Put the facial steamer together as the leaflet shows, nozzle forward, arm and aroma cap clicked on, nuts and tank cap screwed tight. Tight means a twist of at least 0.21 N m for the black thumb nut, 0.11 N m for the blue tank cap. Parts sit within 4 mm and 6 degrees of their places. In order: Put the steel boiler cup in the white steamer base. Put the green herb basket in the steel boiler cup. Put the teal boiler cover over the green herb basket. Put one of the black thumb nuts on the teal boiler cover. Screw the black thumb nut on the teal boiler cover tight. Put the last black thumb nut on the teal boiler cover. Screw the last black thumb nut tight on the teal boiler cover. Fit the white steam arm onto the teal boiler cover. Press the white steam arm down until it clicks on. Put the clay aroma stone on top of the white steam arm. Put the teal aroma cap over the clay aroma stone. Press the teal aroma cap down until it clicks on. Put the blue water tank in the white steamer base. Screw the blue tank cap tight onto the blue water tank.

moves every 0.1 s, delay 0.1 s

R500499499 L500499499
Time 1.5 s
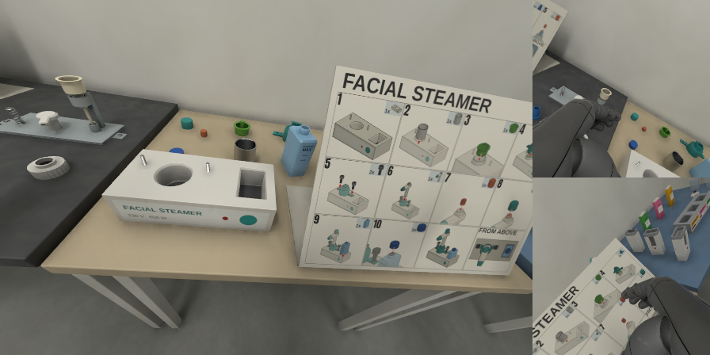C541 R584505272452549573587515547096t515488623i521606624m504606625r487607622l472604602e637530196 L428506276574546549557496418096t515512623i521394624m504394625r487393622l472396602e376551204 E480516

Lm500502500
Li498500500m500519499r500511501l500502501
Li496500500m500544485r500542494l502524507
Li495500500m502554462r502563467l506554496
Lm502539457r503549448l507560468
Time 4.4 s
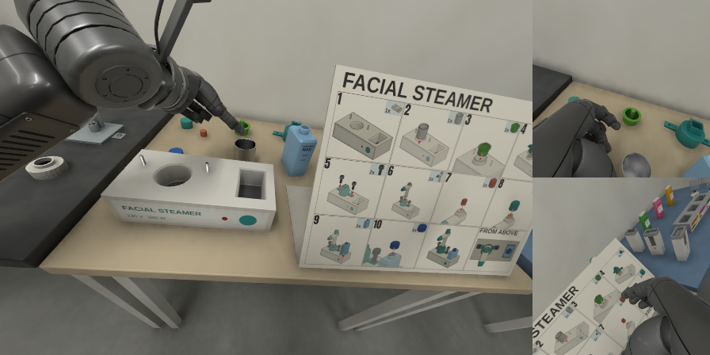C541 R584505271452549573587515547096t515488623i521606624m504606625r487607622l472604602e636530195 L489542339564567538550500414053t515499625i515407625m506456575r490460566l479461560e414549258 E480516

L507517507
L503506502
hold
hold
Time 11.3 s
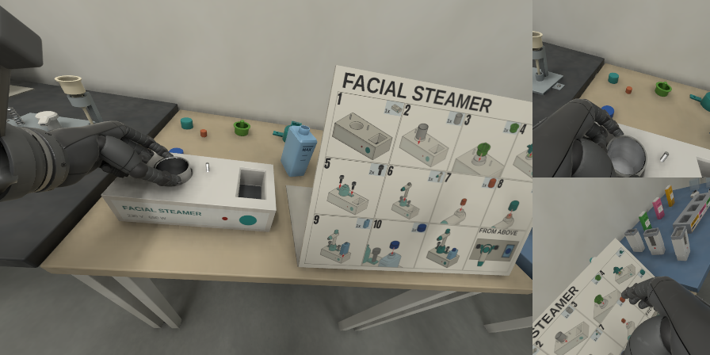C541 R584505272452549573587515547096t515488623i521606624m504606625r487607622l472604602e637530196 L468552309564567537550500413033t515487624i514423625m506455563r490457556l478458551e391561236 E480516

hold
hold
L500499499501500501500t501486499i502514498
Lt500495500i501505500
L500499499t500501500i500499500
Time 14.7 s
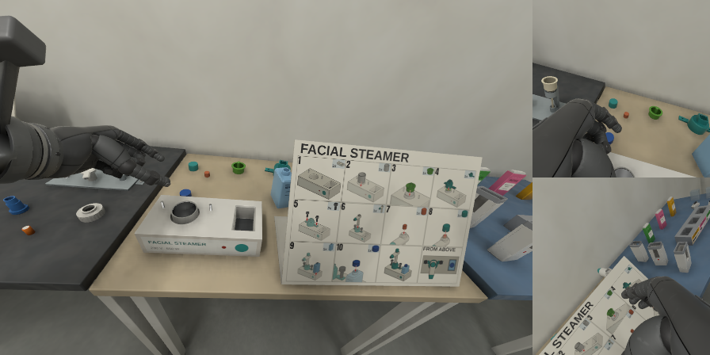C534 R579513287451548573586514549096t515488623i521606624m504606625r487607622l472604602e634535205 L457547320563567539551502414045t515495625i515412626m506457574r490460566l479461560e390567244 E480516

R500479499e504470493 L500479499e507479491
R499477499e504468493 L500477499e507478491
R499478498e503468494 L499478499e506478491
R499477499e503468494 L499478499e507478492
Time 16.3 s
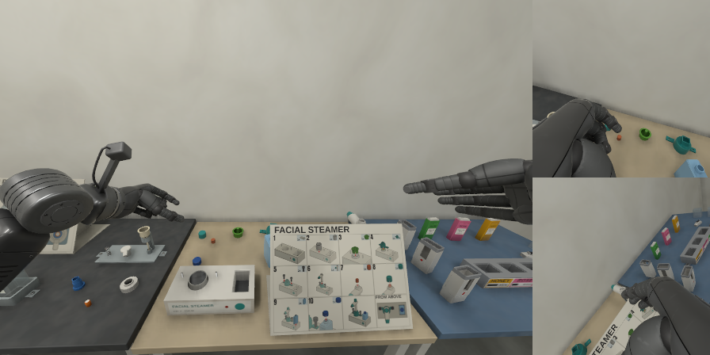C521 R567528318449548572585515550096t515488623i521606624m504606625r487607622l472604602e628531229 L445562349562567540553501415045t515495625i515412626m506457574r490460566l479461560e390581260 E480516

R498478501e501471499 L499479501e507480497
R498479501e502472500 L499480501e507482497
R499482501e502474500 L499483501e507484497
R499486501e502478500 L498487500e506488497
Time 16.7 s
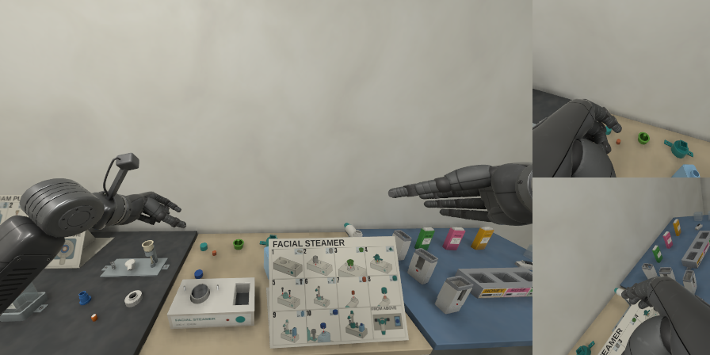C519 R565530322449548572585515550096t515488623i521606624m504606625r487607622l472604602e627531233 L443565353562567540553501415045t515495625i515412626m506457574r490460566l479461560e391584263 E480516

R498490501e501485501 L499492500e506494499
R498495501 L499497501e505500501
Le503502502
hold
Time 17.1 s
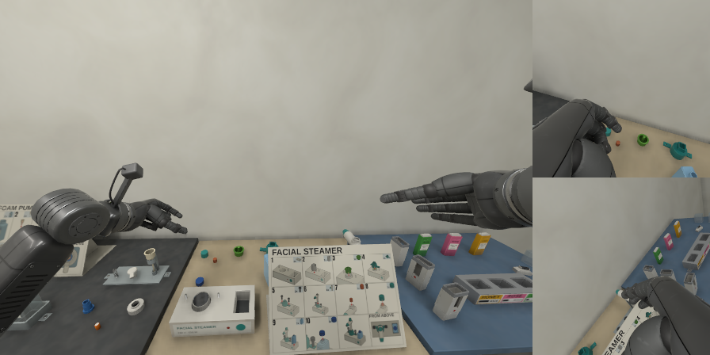C518 R564532325449548572585515550096t515488623i521606624m504606625r487607622l472604602e627530235 L442568356562568540553501415045t515495625i515412626m506457574r490460566l479461560e393587265 E480516

hold
hold
hold
B502500498
B510499490
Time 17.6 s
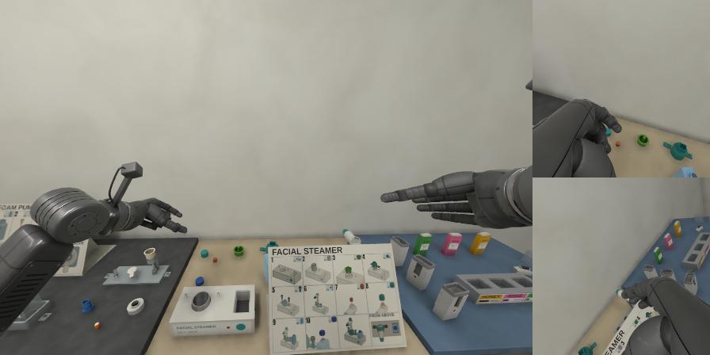C518 R564532325449548572585515550096t515488623i521606624m504606625r487607622l472604602e627530235 L442567355562567540553501415045t515495625i515412626m506457574r490460566l479461560e393587265 E480516

B523496478
B538494465
B549491454
B557490446
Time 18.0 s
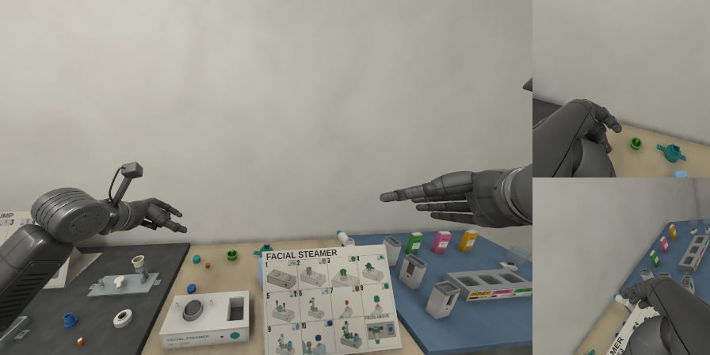C518 R564531326450548572585515550096t515488623i521606624m504606625r487607622l472604602e627530238 L442566357562567540553501416045t515495625i515412626m506457574r490460566l479461560e393587267 E480516

R499500503499500500500 B560489443
B560489443
L501497497500500500500 B555489447
B549491453
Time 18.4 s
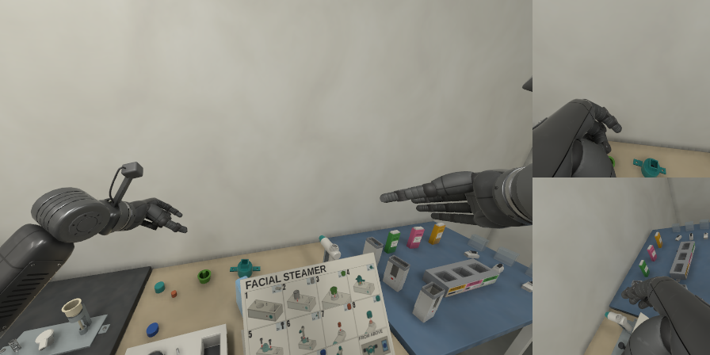C518 R565532325450549571585515550096t515488623i521606624m504606625r487607622l472604602e627530235 L443567355562567540553500415045t515495625i515412626m506457574r490460566l479461560e394587269 E480516

B539493463
B526496476
B512498488
hold
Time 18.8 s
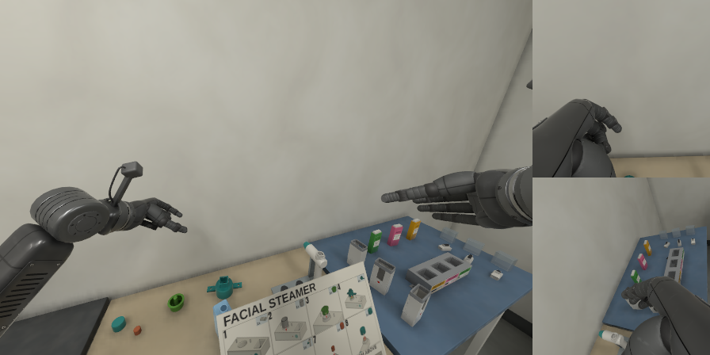C519 R565532324449549571585515550096t515488623i521606624m504606625r487607622l472604602e627530233 L443567355562568539553500415045t515495625i515412626m506457574r490460566l479461560e393587263 E480516

L499497494
hold
hold
hold
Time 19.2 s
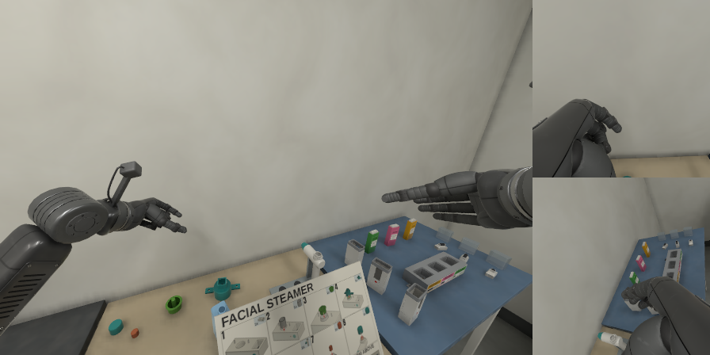C518 R564531325450548572585515550096t515488623i521606624m504606625r487607622l472604602e627530236 L442566355562567540553501415045t515495625i515412626m506457574r490460566l479461560e393587266 E480516

hold
hold
hold
L495514499500494500500t500499500
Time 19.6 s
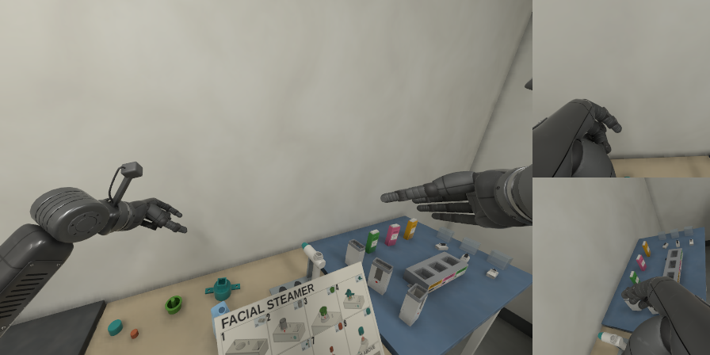C518 R564532325449549571585515550096t515488623i521606624m504606625r487607622l472604602e627530235 L442567355562568540553500415045t515495625i515412626m506457574r490460566l479461560e393587264 E480516

L491531500500487500500t500493500i500506500
L487546501499481500500t500489500i500510500
L486550502499479500500t500489500i500510500
L486553502499478500500t500490500i500511500
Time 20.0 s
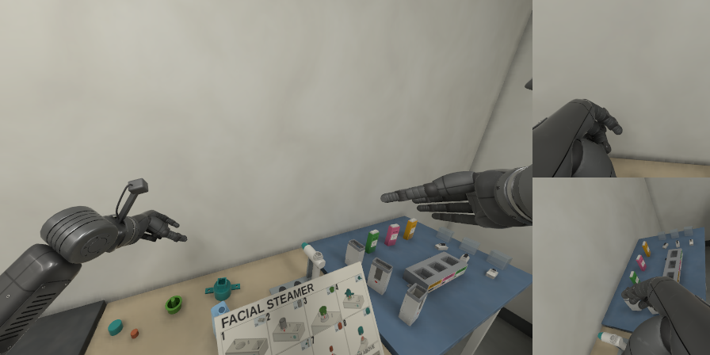C518 R564532325449548571585515550096t515488623i521606624m504606625r487607622l472604602e627530235 L439578356555568548566500425037t515489625i515417626m506457574r490460566l479461560e393593261 E480516

L487553501499478500500t500493500i500505500e509527490
L486552501499478501500t500498500i500505500e511524492
L486553502499478501500t500501500e514524493
L486554502499478500500t500497499i501508499r500500499e518525495
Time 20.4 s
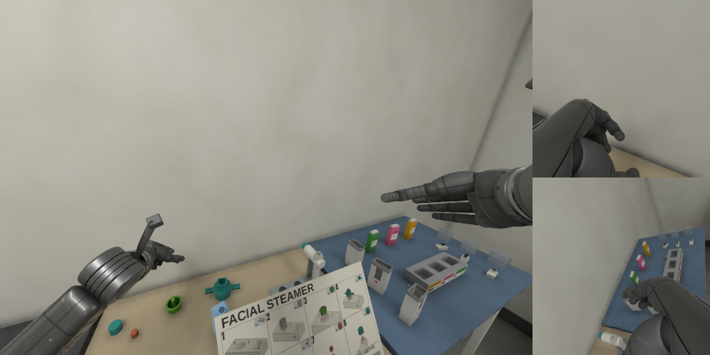C518 R564532325449548571585515550096t515488623i521606624m504606625r487607622l472604602e627530235 L432602357535569563588500452023t515479625i515427626m506457574r490460566l479461560e398607256 E480516

L486553503499478500500t500498500i500501500r499500500e520523497
L486553503499478501500e522521499
L487553503499478501500e524519501
L487551502499478500500e525517503
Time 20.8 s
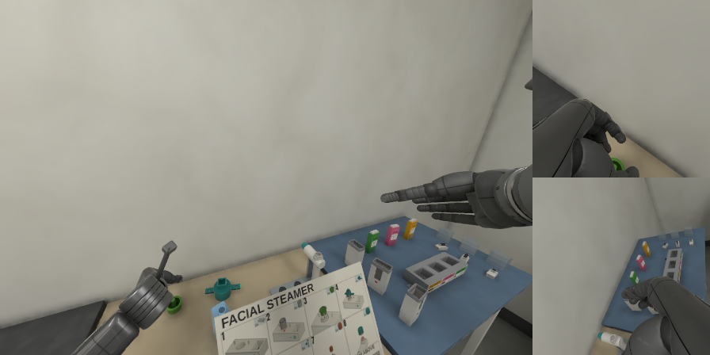C518 R564532325450548571585515550096t515488623i521606624m504606625r487607622l472604602e627530235 L427622358517570570597499477020t515478624i515429626m506457574r490460566l479461560e404614256 E480516

L488548503499480500500r501500500e525514505
L490538502499484500500e521509505
L492527501499488500500e516505505
L495514500
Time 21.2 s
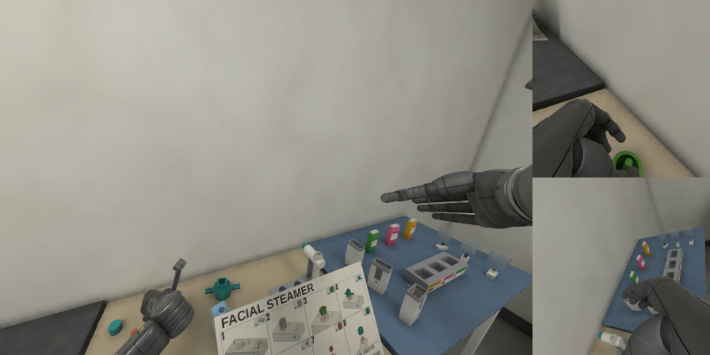C518 R564532325449548571585515550096t515488623i521606624m504606625r487607622l472604602e627530235 L422641359497571571600500505020t515478625i515429626m506457574r490460566l479461560e414620257 E480516

L498505500500498500500
hold
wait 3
L499499501
L498500502
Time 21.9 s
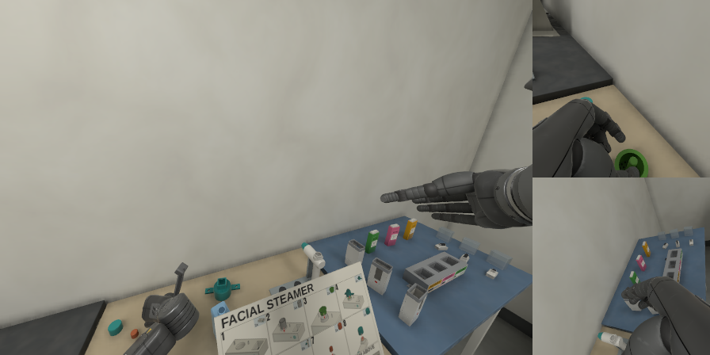C518 R564532325450548571585515550096t515488623i521606624m504606625r487607622l472604602e627530235 L420645359493571570599500510020t515478625i515429626m506457574r490460566l479461560e416621258 E480516

hold
hold
hold
L498506503t500494500i500507500
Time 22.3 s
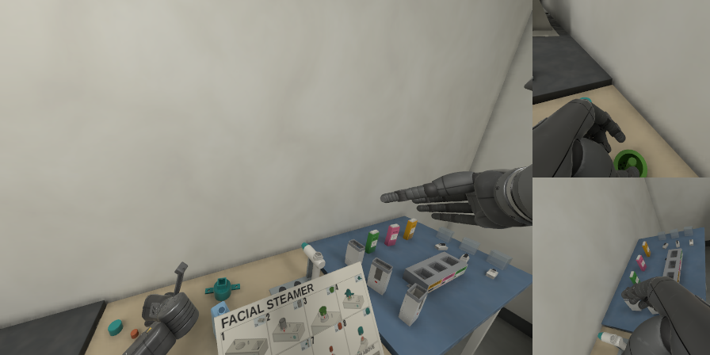C518 R564532325449548571585515550096t515488623i521606624m504606625r487607622l472604602e627530235 L420645360493571570599500510020t515478625i515429626m506457574r490460566l479461560e416621258 E480516

L498513505
L498518507t500494500i500507500
L498518508t500495500i501507500
L498515508t500495500i501507500
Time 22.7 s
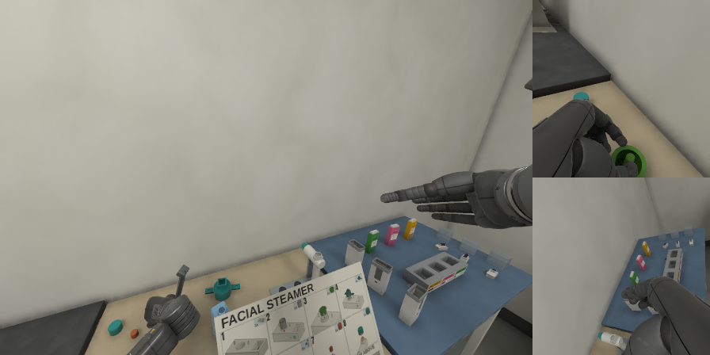C518 R564532325449548571585515550096t515488623i521606624m504606625r487607622l472604602e627530235 L420650362493571570599500510010t515472625i515436626m506457574r490460566l479461560e418621258 E480516

L498511506t500495500i501507500
L498506504t499495500i500507500
Li500507499
Lt500495498i501507497
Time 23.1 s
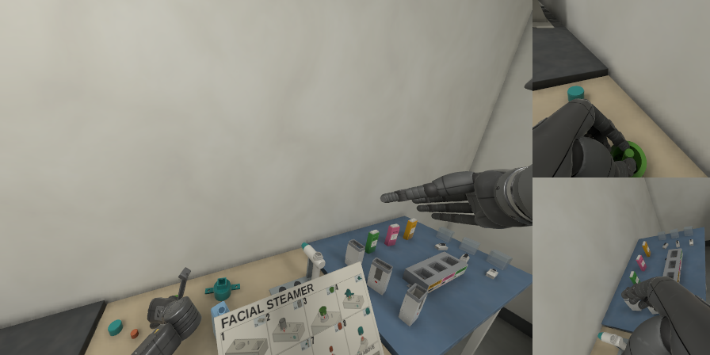C518 R564532325449548571585515550096t515488623i521606624m504606625r487607622l472604602e627530235 L419654364493571570599500510002t515467625i516443627m506457574r490460566l479461560e420621260 E480516

Lt501490497i502510496m500500497r500500497l500500498
Lt501486495i502513495l501500497
Li502513495m500500497r500500497
Lt501485496i502514495m500500497r500500497l501499497
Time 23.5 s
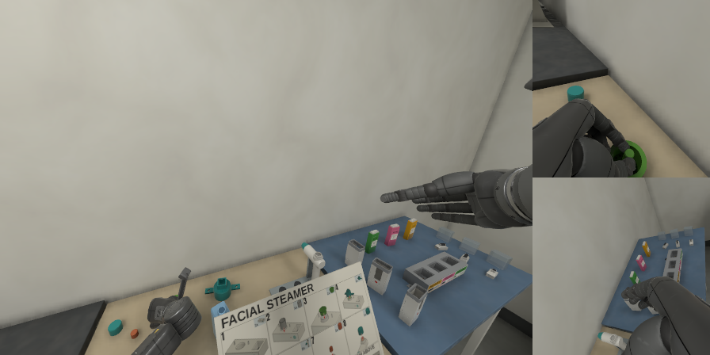C518 R564532325449548571585515550096t515488623i521606624m504606625r487607622l472604602e627530235 L419654364493571570599500510001t515466624i516444626m506457571r491460563l479461557e420621260 E480516

Li503515494m500500497
Lt502485495m500500497r500500497l500500498
Lm500500497r499500497l500500498
Lm500500497l500500498
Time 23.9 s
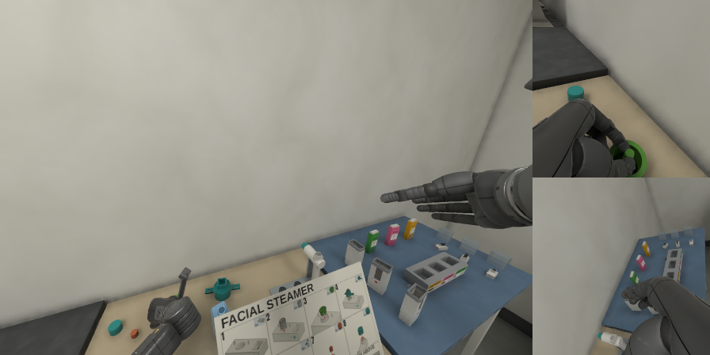C518 R564532325449548571585515550096t515488623i521606624m504606625r487607622l472604602e627530235 L419654364493571570599500510000t515466625i517444626m506456568r491460560l479460555e420621260 E480516

Li502516494m500500497r500499498l500499498e495495503
Lm500500497r500499498l500499498e489488507
L499500500e484483509
Lm500499499r500499499l500499499e484481510
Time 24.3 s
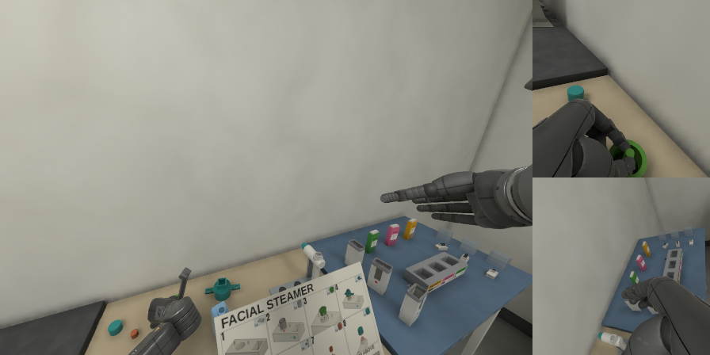C518 R564532325449548571585515550096t515488623i521606624m504606625r487607622l472604602e627530235 L419654364493571570599500510000t515466624i517444626m506456564r490459557l479459552e418619261 E480516

Le486481511
Le488480511
Lt502485495r499499499e489479511
hold
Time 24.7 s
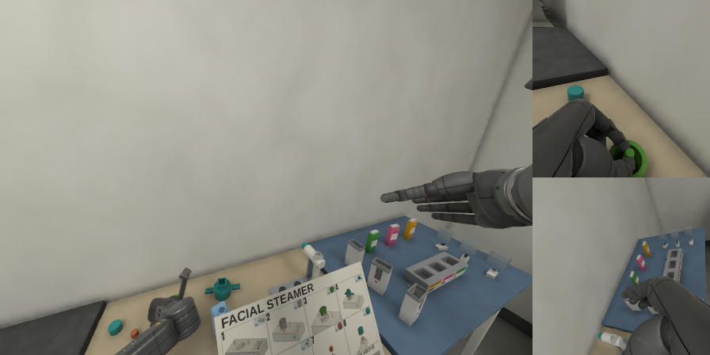C518 R564532325449548571585515550096t515488623i521606624m504606625r487607622l472604602e627530235 L420654364493571571599500510001t515466624i517444626m506455563r490458556l478458551e412611265 E480516

hold
hold
L500483497500501500500e491492500
L500467493500503500500e481487497
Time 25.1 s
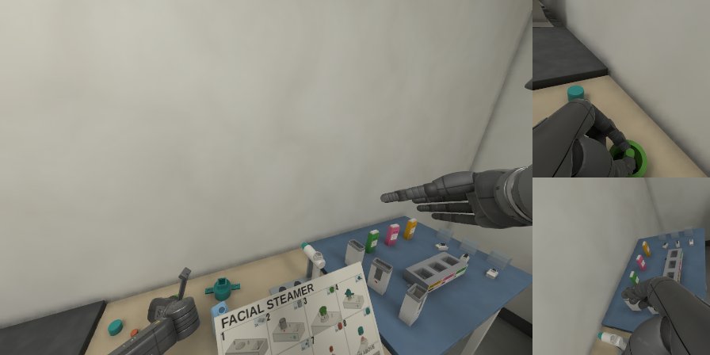C518 R564532325449548571585515550096t515488623i521606624m504606625r487607622l472604602e627530235 L420654364493571570599500510001t515466624i517444626m506455563r490458556l478458551e410608266 E480516

L499456480500508500500e467485486
L499458466499513500500e458486474
L499459458500516500500e454484466
L500463455500517500500e456483462
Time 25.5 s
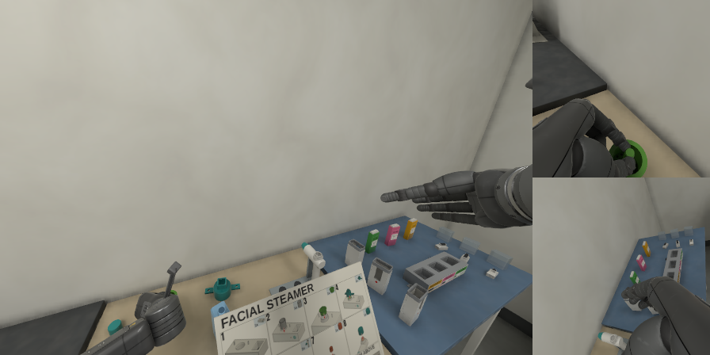C518 R564532325449548571585515550096t515488623i521606624m504606625r487607622l472604602e627530235 L420637354502571570600500497001t515466624i517444626m506455563r490458556l478458551e398603261 E480516

L500468451500519500500e458482456
L501475448500521500500e460481449
L501484446500522500500e463480442
L501492444500522500500t503485495r500499500e468478437
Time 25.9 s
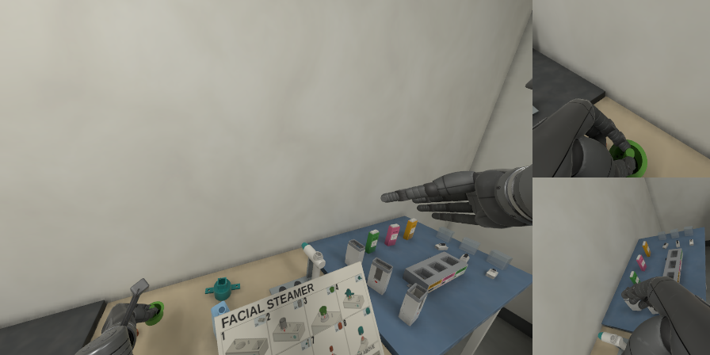C518 R564532325449548571585515550096t515488623i521606624m504606625r487607622l472604602e627530235 L422625334520571568596500471001t515466624i517444626m506455563r490458556l478458551e381595243 E480516

L501497443500523499500e472474431
L501499443499523499500
L501499443499523499500
L502500443500523500500
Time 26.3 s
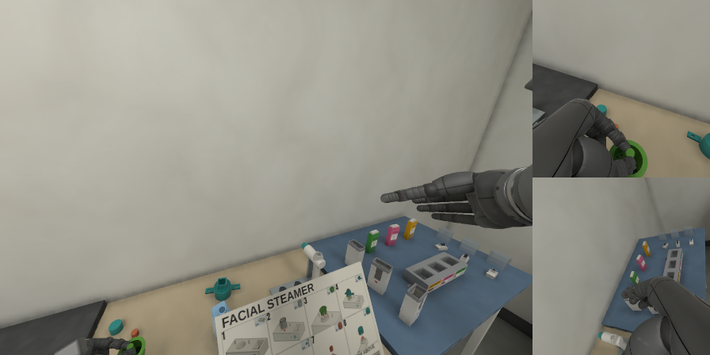C518 R564532325449548571585515550096t515488623i521606624m504606625r487607622l472604602e627530235 L424624311540571558582500443001t516466624i517444626m506455563r490457556l478458551e371585217 E480516

L502502446500523500500
L502506452500521499500
L500513468500514499500
L500519484499507500500
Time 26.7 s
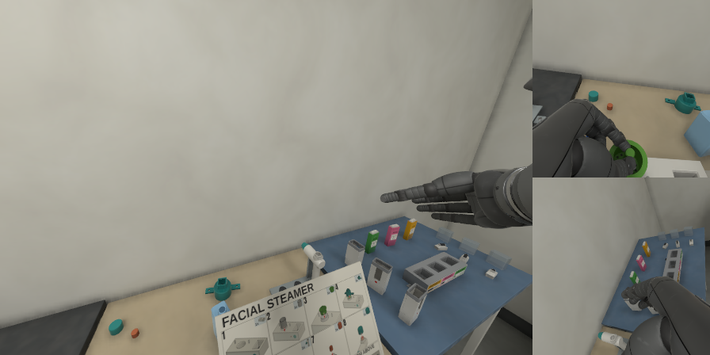C518 R564532325449548571585515550096t515488623i521606624m504606625r487607622l472604602e627530236 L425625289556571543562500421001t516466624i517444626m506455563r490457556l478458551e370570190 E480516

L500515496
hold
L499501501
hold
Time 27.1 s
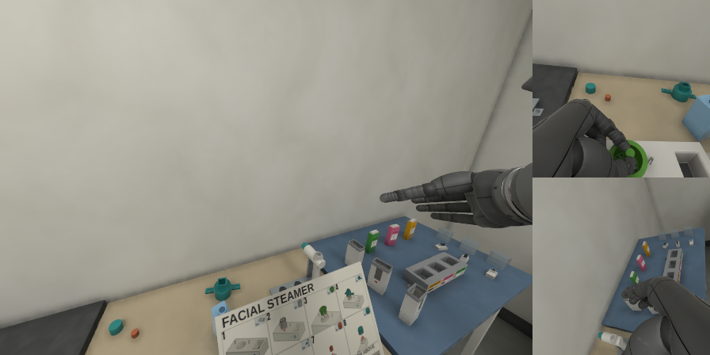C518 R564532325450548571585515550096t515488623i521606624m504606625r487607622l472604602e627530236 L426630286557571541559499419001t516466624i517444626m506455563r490457556l478458551e371569187 E480516

hold
L498501501500500499500
L497502501499500499500
L497503501498500499500
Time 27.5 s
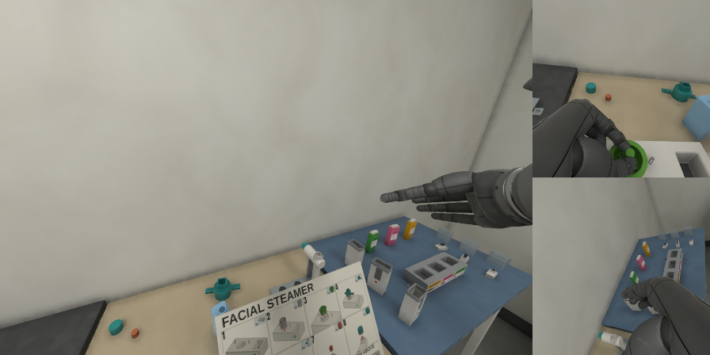C518 R564532325450548571585515550096t515488623i521606624m504606625r487607622l472604602e627530236 L425631286557571541559499419001t516466624i517444626m506455563r490457556l478458551e371568187 E480516

L497503501
L497507501
L498512500500500499500
L500514501
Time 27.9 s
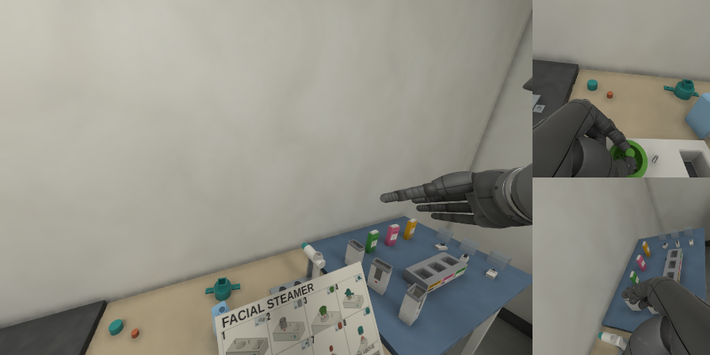C518 R564532325450548571585515550096t515488623i521606624m504606625r487607622l472604602e627530236 L424633286558571540559498419001t516466624i517444626m506455563r490457556l478458551e371569187 E480516

L500514501
L500512501
L500511500
hold
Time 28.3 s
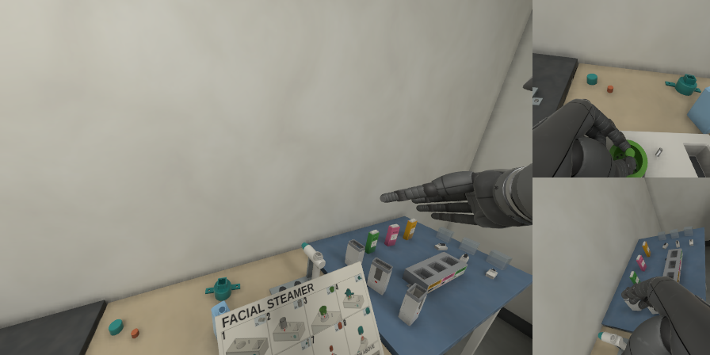C518 R564532325450548571585515550096t515488623i521606624m504606625r487607622l472604602e627530236 L424639286559570540559497419001t516466624i517444626m506455563r490457556l478458551e370571189 E480516

L500503501
Lt503485495
hold
hold
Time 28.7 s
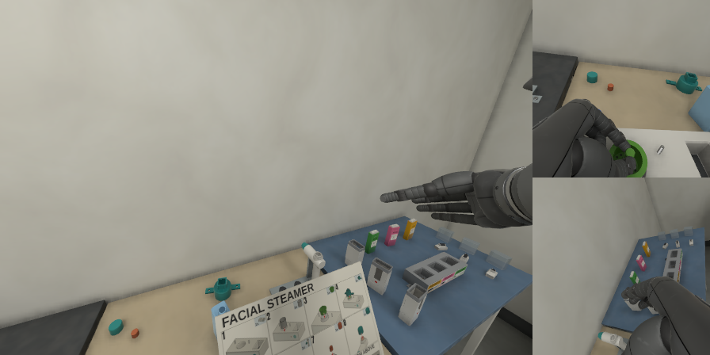C518 R564532325450548571585515550096t515488623i521606624m504606625r487607622l472604602e627530236 L424640286559571540559497419001t516466624i517444626m506455563r490457556l478458551e370572189 E480516

Lt501492498i500508497
L500499501500501501500t499500500i499500500
Lt500501500i500499500
L499499501500500500500t500501500i501498500
